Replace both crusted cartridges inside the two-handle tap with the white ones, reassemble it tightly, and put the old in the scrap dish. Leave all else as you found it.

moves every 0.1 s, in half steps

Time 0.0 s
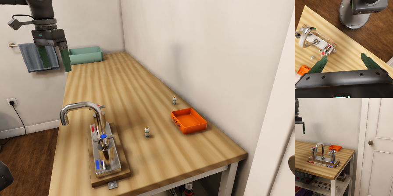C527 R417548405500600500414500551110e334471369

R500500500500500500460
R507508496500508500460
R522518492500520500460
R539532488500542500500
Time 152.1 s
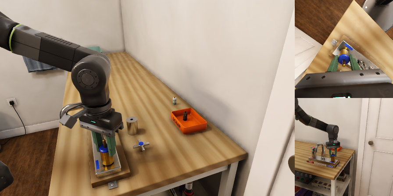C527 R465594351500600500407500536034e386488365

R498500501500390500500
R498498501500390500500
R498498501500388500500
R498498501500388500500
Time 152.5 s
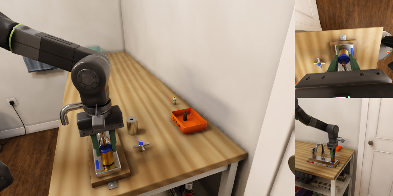C527 R465594351500600500411500455034e386488365

R498498501500390500500
R498500501500396500510
R498500501500434500509
hold
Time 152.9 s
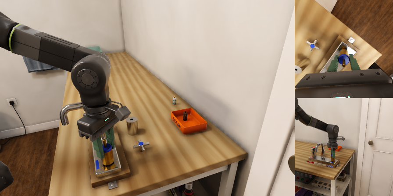C527 R465594351500600500452500412034e386488365

hold
hold
R497498500
hold
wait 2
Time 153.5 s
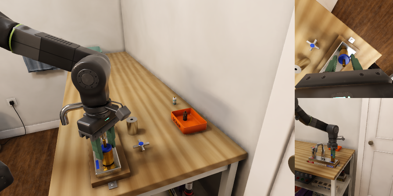C527 R465594351500600500452500412043e386488365

R500498500500550500500
R500498500500598500500
R497500500500616500500
R497500500500618500500
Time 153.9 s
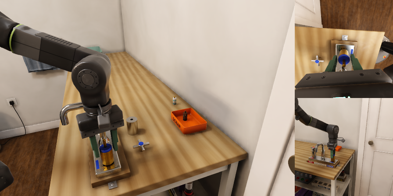C527 R465595351500600500407500463043e386489365

R497498500500620500500
R498498501500620500500
R498498501500618500500
R497498500500618500500
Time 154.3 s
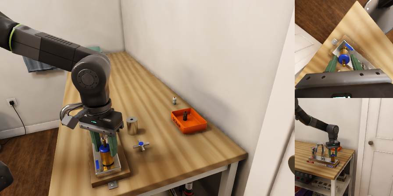C527 R465594351500600500413500550043e386489365

R497498500500618500500
R497498500500618500500
R498500501500620500500
R498500501500620500500
